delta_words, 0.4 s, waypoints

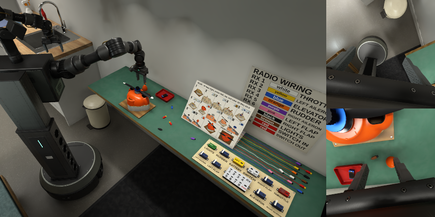R -166 962 1328, -1 100 0, -81 0 59, 58. L -875 824 1541, 0 100 0, 100 0 9, 110. Base. Camera 1113, 0 69 72, 100 0 0

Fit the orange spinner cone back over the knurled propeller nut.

R right 13 down 85 away 73 ccw 4 L right 0 B500500500
